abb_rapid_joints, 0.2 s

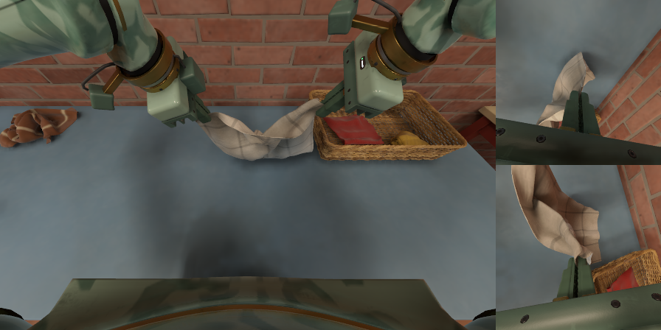R joints 126 54 -93 130 122 -89 18, 440 -150 288, 36 25 -90, 93 -11 34, 3. L joints 109 40 -75 129 119 -106 41, 434 90 277, 38 -24 -89, 92 18 34, 3. Torso joints 275. Base. Head 0 56. Camera 163 0 498, 56 0 -83, 0 -100 0
T_ROB_R: MoveAbsJ [125.7,53.5,-92.5,129.6,121.9,-89.0,18.1], vmax, fine, tool0;
T_ROB_R: g_MoveTo 2.5;
T_ROB_L: MoveAbsJ [108.8,40.0,-75.4,129.3,118.7,-105.7,41.5], vmax, fine, tool0;
T_ROB_L: g_MoveTo 2.6;
Set_torso [274.9];
Set_base [0.0,0.0,0.0];
Set_head [0.1,56.0];

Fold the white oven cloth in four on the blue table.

T_ROB_R: MoveAbsJ [128.4,50.1,-92.3,126.8,121.0,-88.6,16.8], vmax, fine, tool0;
T_ROB_R: g_MoveTo 0.7;
T_ROB_L: MoveAbsJ [110.2,42.5,-72.9,127.6,119.7,-107.1,35.2], vmax, fine, tool0;
T_ROB_L: g_MoveTo 0.0;
Set_base [0.0,0.2,0.0];
